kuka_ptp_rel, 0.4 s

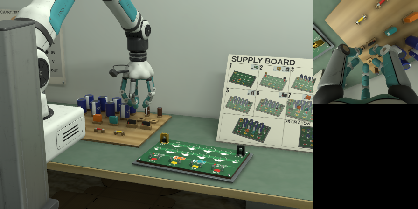R joints 4 44 85 0 53 -4, 665 -41 102, -3 0 -100, 100 1 -3, 38, tips 0 -27 146, 25 -8 146, 16 22 146, -16 21 146, -25 -8 146. Torso joints 702. Base. Camera -863 -684 607, 89 34 -30, 35 -94 -1

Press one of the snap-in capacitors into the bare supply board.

PTP_REL {A1 -6.39, A2 8.56, A3 -15.25, A4 -0.28, A5 5.91, A6 2.63}
GRIP(40.9)
